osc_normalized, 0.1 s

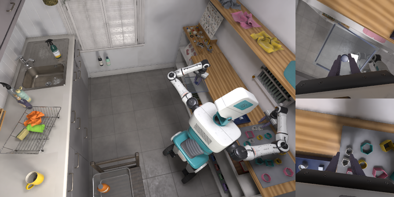R 582 -200 75, 1 0 -100, -36 -93 0, 41. L 321 440 168, -1 0 -100, 25 -97 0, 29. Base. Camera -685 -136 1408, 33 45 -83, 84 -54 4

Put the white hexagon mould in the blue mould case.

[0.004, -0.036, -0.011, 0.006, 0.006, -0.016, 0.36, 0.000, 0.000, 0.000, 0.000, 0.000, 0.000, 0.70, 0.000, 0.000, 0.000]
